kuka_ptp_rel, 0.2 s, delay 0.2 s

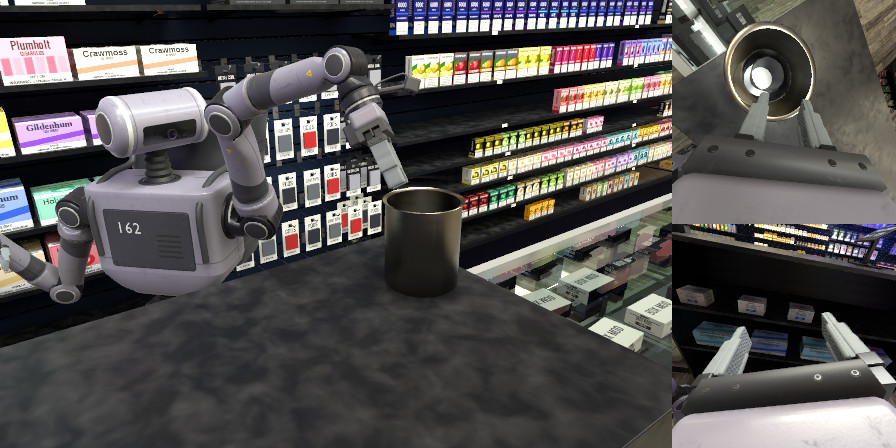R joints -10 24 63 134 -64 88 -53, 294 -341 1149, 67 74 -7, 71 -62 33, 94. L joints 156 -3 101 71 32 74 22, 331 603 1388, 28 45 -85, 95 -3 30, 40. Torso joints 419. Camera 1142 677 1626, -91 -20 -36, -20 98 -3

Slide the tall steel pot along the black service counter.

R: PTP_REL {A1 -0.03, A2 -0.08, A3 0.02, A4 0.02, A5 0.01, A6 0.04, A7 -0.06}
L: PTP_REL {A1 0.40, A2 -1.47, A3 -0.12, A4 2.58, A5 2.32, A6 -2.11, A7 -8.84}
